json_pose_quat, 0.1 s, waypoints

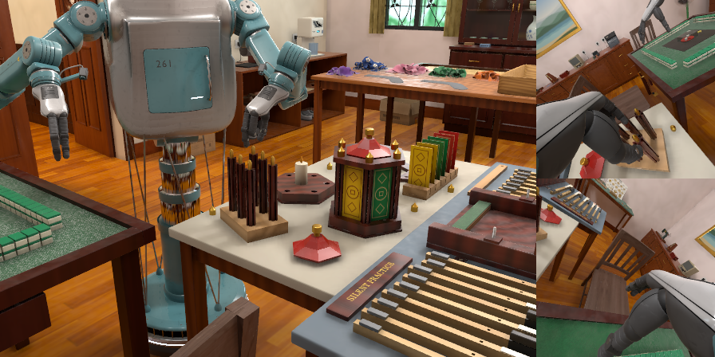R 474 -346 230, 0 0 -100, 100 0 0, 96, tips 15 -12 123, 21 106 124, 4 106 125. L 518 94 210, -17 -12 -98, -60 80 1, 29, tips 15 -17 124, 15 -77 125, 6 -44 74. Base. Camera 1648 -318 544, -87 35 -34, 37 93 -1
{"right": {"position": [0.474, -0.346, 0.230], "rotation": [0.000, 0.707, 0.707, 0.000], "gripper": 0.096, "thumb": [0.015, -0.012, 0.123], "index": [0.021, 0.106, 0.124], "middle": [0.004, 0.106, 0.125]}, "left": {"position": [0.518, 0.094, 0.210], "rotation": [0.101, 0.315, -0.943, 0.030], "gripper": 0.029, "thumb": [0.015, -0.017, 0.124], "index": [0.015, -0.077, 0.125], "middle": [0.006, -0.044, 0.074]}, "base": [0.000, 0.000, 0.000]}

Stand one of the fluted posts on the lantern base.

{"right": {"position": [0.474, -0.346, 0.229]}, "left": {"position": [0.517, 0.093, 0.170], "rotation": [0.101, 0.316, -0.943, 0.030], "gripper": 0.018, "thumb": [0.015, -0.024, 0.124], "index": [0.015, -0.069, 0.125], "middle": [0.006, -0.044, 0.073]}}
